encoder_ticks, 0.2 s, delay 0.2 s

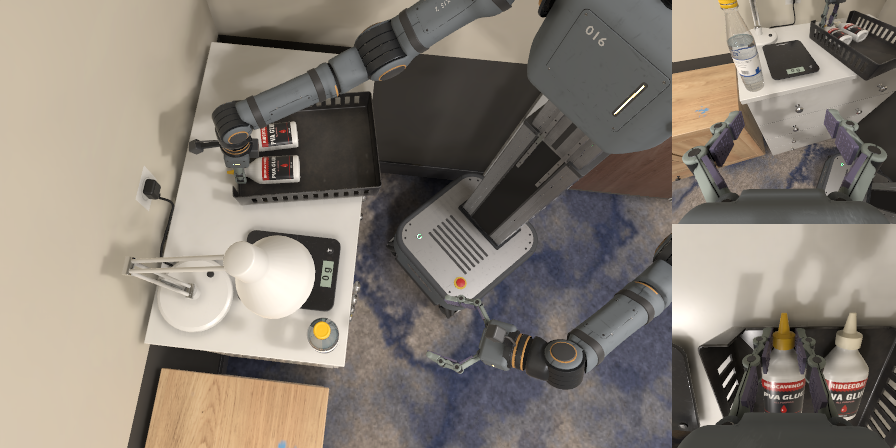R joints 41 20 42 13 -78 -159, 603 -422 981, 9 -6 -99, -59 -81 -1, 28. L joints -5 23 103 77 -63 -66, 504 142 1092, 44 -77 -47, -87 -50 0, 102. Torso joints 941. Camera 721 95 2077, -19 -23 -95, -78 62 0
2509,2277,2522,2200,1157,242,28,1994,2310,3215,2929,1326,1299,102,941

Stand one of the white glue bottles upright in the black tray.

2426,2283,2676,2193,1138,281,18,1993,2311,3217,2930,1327,1299,102,941
